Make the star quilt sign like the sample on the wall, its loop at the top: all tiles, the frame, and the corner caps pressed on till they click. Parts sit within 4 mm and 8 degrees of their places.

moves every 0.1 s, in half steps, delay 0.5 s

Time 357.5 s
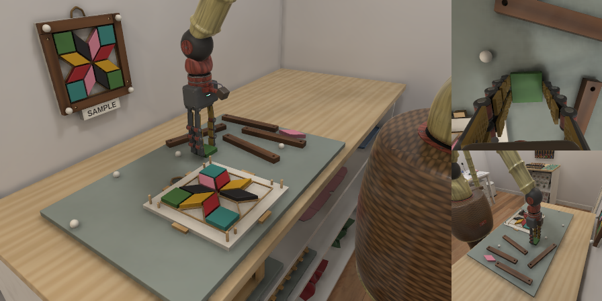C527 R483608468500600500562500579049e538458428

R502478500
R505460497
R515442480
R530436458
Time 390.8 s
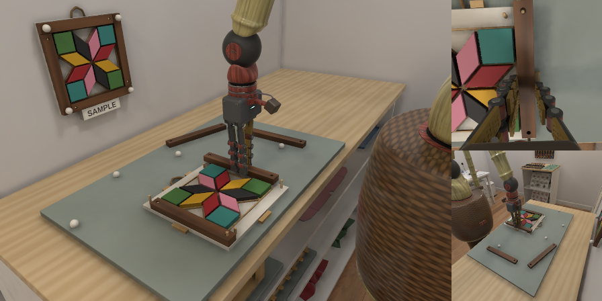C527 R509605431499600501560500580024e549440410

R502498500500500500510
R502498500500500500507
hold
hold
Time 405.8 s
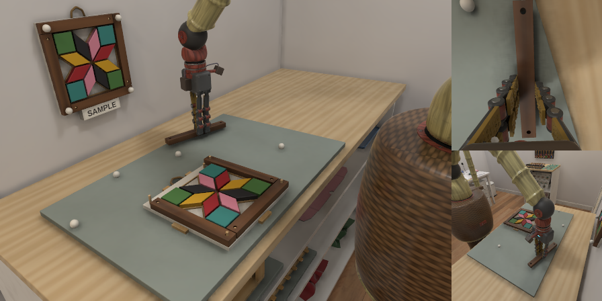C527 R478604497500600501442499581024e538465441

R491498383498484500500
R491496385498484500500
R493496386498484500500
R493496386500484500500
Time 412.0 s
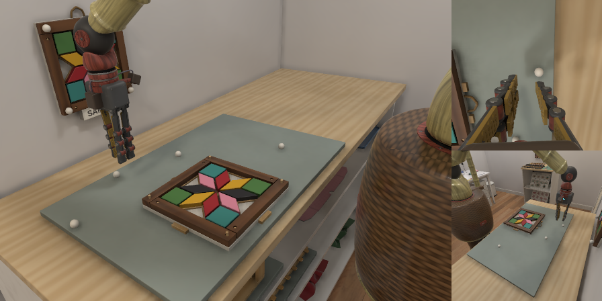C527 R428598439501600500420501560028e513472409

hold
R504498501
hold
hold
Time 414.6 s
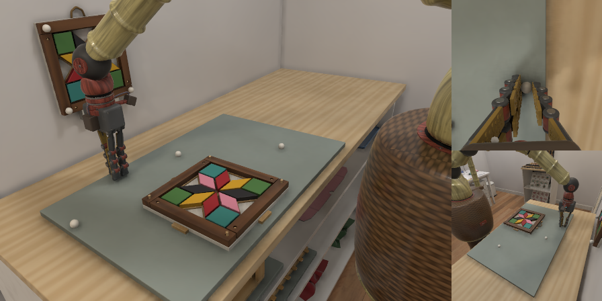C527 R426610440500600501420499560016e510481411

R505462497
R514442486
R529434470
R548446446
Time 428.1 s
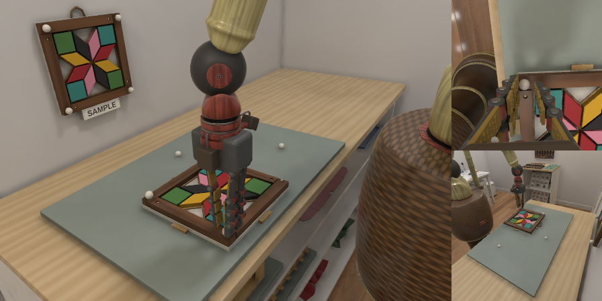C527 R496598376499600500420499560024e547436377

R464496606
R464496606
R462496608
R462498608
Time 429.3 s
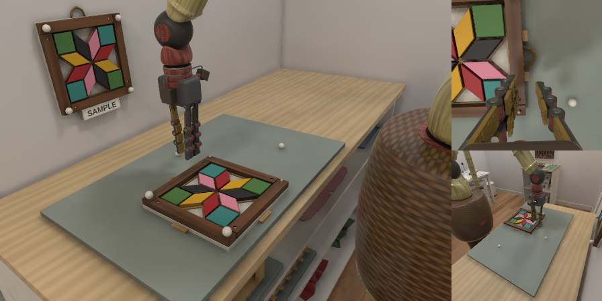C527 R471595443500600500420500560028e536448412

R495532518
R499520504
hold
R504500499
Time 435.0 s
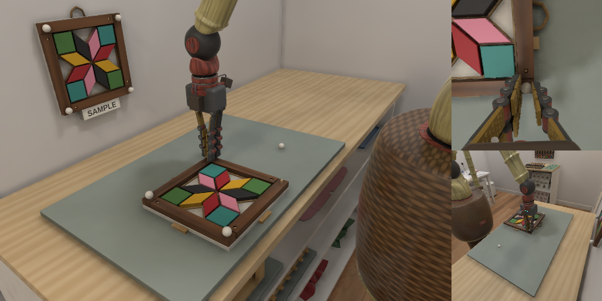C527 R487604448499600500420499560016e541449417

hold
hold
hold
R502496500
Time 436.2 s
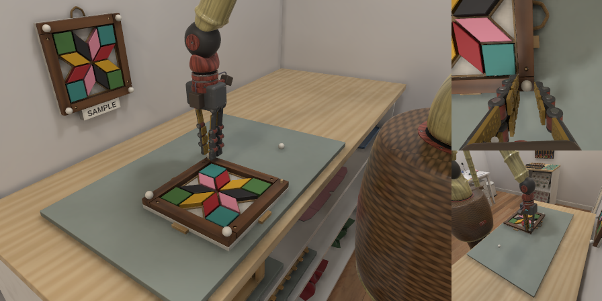C527 R488600448499600500420499560024e543446416

R616498549
R612502547
R603508543
R578524534
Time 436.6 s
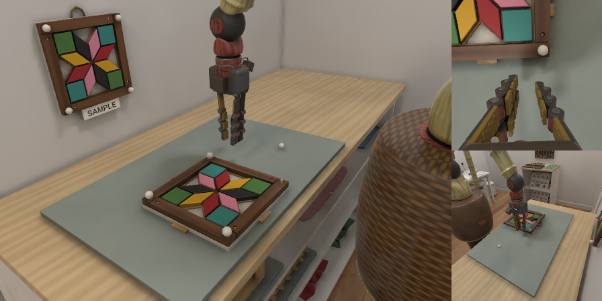C527 R508595457499600500420499560028e556439419

R551536522
R525534512
R508524503
R500512498
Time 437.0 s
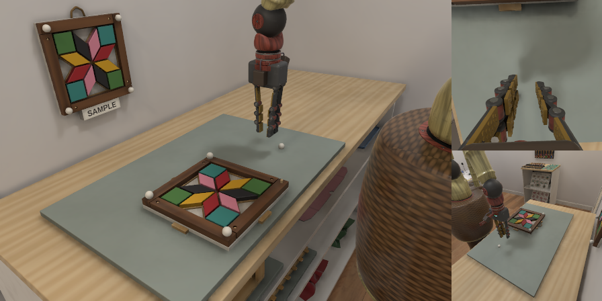C527 R532596467499600500420499560028e568437425

R501502496502500500500
hold
hold
R502510500
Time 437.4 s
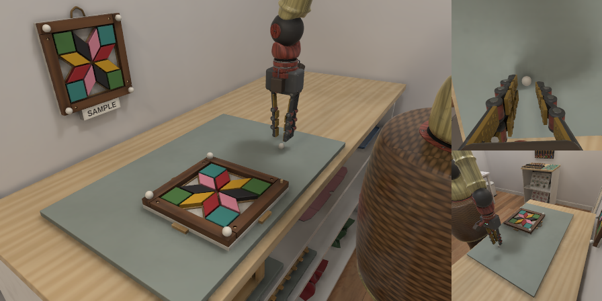C527 R539603470499600500420500560028e568441431

R504524501
R504528499
R502520500
R500510498
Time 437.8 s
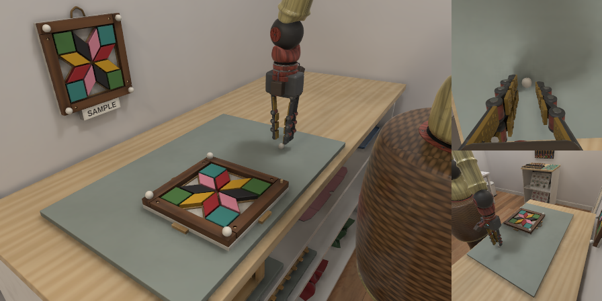C527 R539604470499600500420499560028e568441431

hold
R502496498
R502496500500500500472
hold
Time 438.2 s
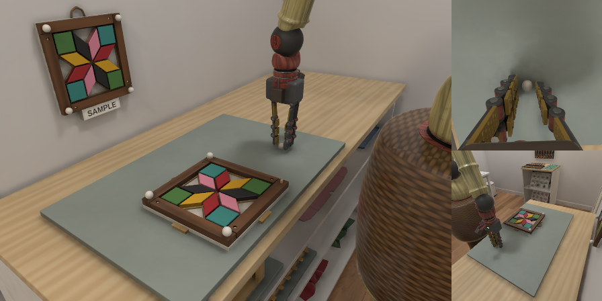C527 R539609470499600500420499560028e566445434

hold
hold
hold
hold
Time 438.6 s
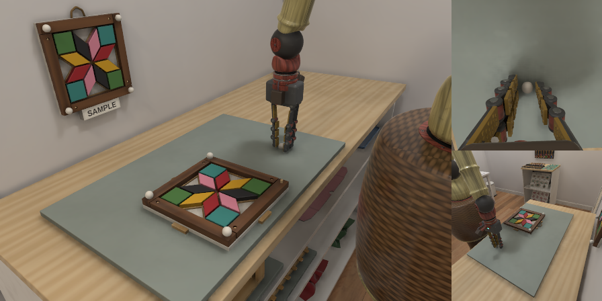C527 R539610470499600500420499560028e566445434

hold
hold
hold
hold
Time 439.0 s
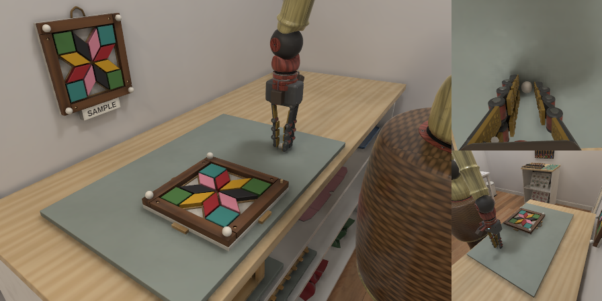C527 R539610470499600500420499560017e566445434

R502494498
R502480498
R501464496
R499446482
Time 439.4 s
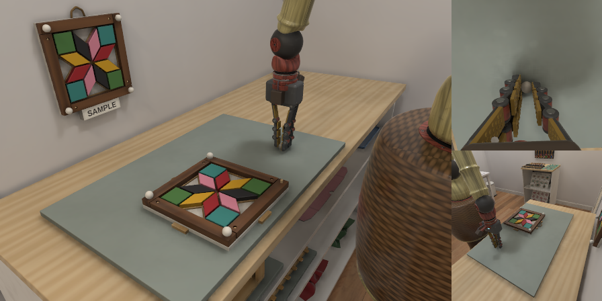C527 R539610470499600500420499560016e566445434

R495438463
R490450434
R487470407
R485488395
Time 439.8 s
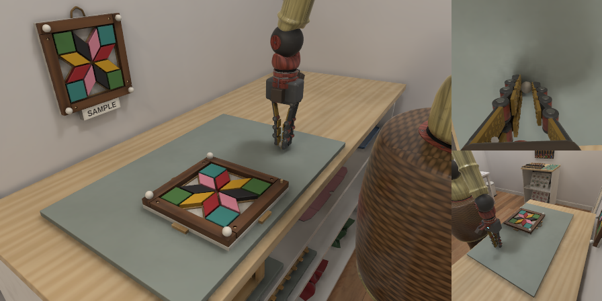C527 R539606470499600501420499560016e567443432

R484496392
R483498394
R485498395
R487500397
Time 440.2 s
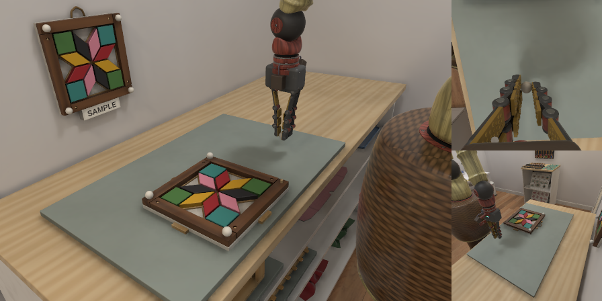C527 R537596456500600501420499560016e570434420

R488500405
R491508426
R494516447
R498520471
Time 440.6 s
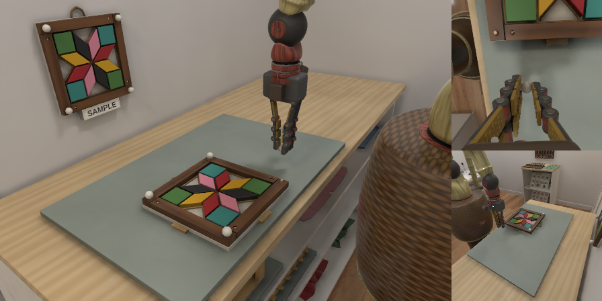C527 R532596431500600502420499560016e567431407

R499516492
R502508500
hold
hold
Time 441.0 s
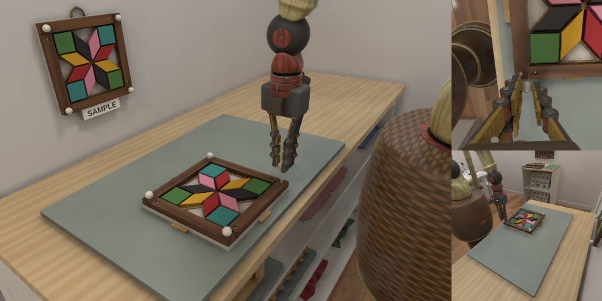C527 R530598417500600501420499560016e564431400

hold
hold
hold
R502502500
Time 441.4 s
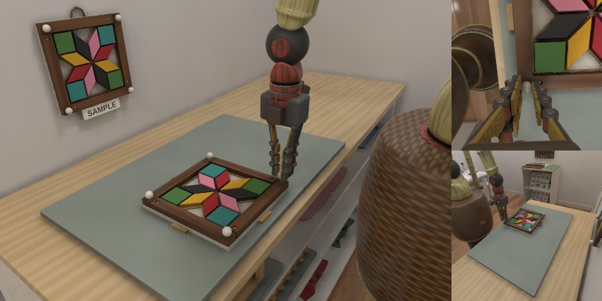C527 R530601416499600500420499560016e562433400

R504506499
R504508499
R502508498
R502508500
R502508500
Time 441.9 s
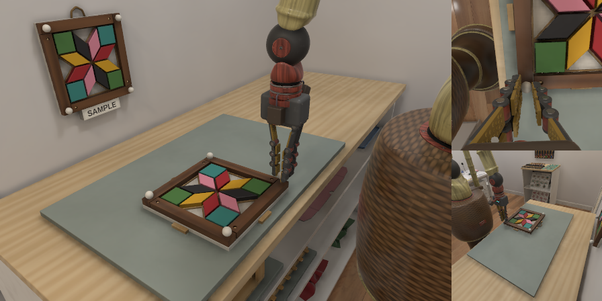C527 R530601416499600500420499560016e562433400

R502506502
R502506502
R502508502
R502510500
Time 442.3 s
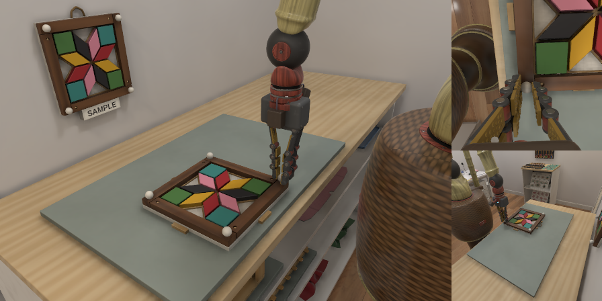C527 R530603415499600500420499560016e560434401

hold
hold
hold
R502502502
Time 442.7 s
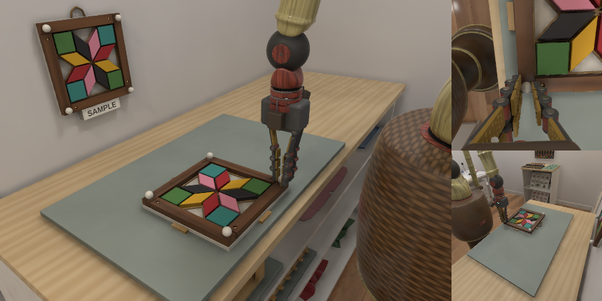C527 R530603415499600500420499560016e560435401

R504498503500500500510
R504496503500500500508
hold
hold
hold
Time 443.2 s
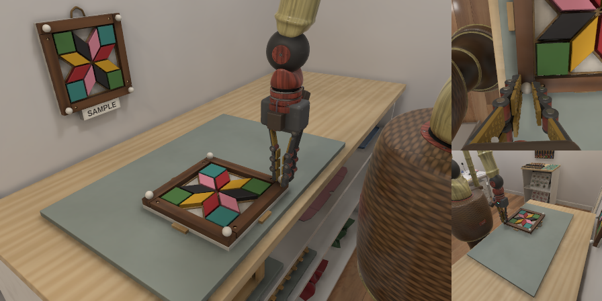C527 R530603415499600500420500560016e559435401

hold
R502494498
R502482498
R502464500500500500540
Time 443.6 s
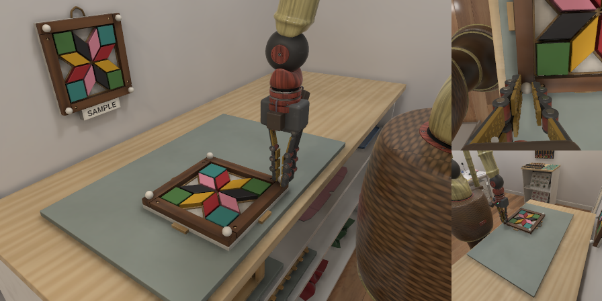C527 R530603415500600500420500559016e560435401

R502440500500500500540
R500422498500500500540
R495406493500500500540
R487400490500500500540
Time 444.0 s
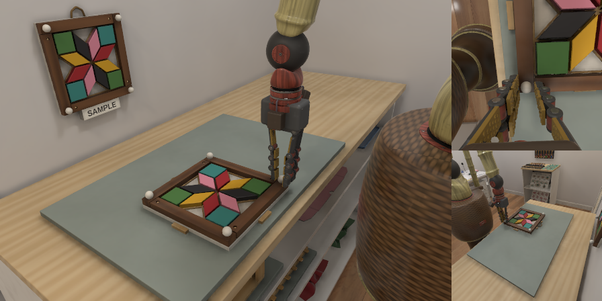C527 R530603415500600500420500560024e561434401

R472400482500500500540
R460408472498500498540
R445428464498500498540
R437448460498500500540
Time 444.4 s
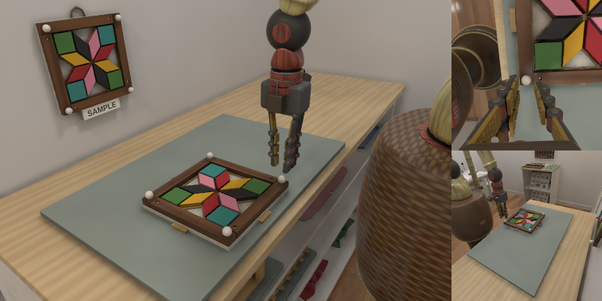C527 R530589415499600500420499560024e573424394

R441468463498500500532
R452482467
R469492477
R482496487
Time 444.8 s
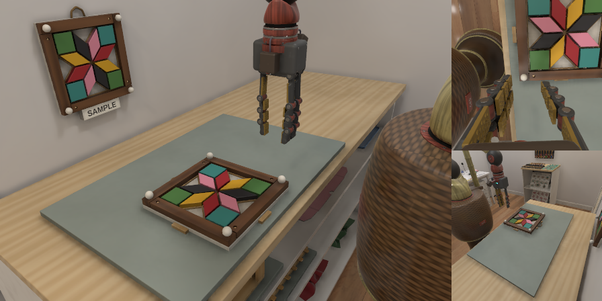C527 R523569411500600501420499560054e583417387

R493496493
hold
hold
R504498501
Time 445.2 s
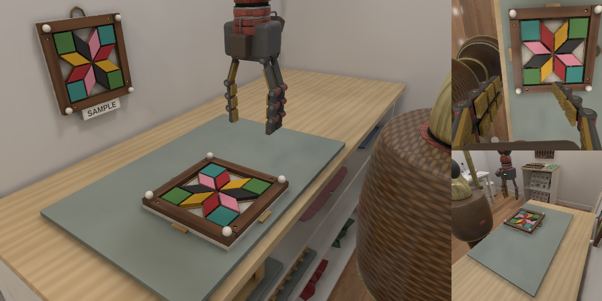C527 R510564403500600501420500560089e579417385

hold
hold
hold
hold
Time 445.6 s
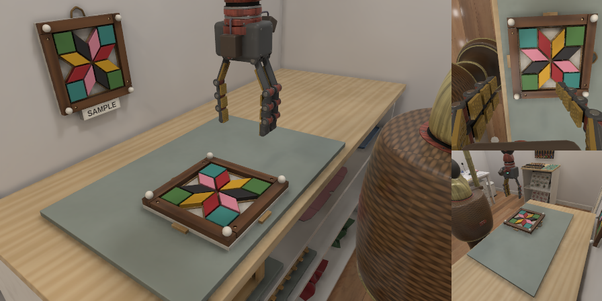C527 R508563402500600500420500560090e578417385

hold
hold
hold
hold
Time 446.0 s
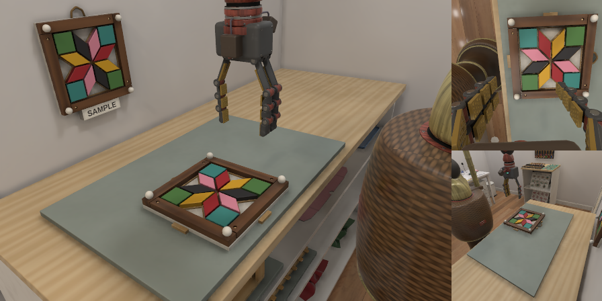C527 R508563402500600500420500560090e578417385

hold
hold
hold
hold
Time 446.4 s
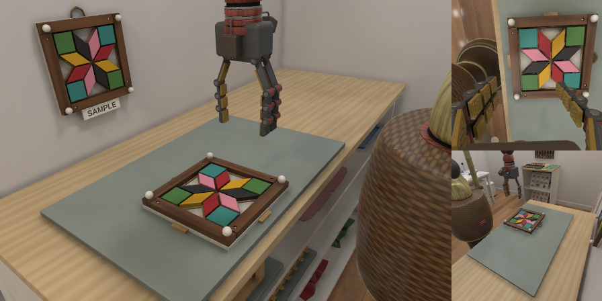C527 R508563402500600500420500560090e578417385

done
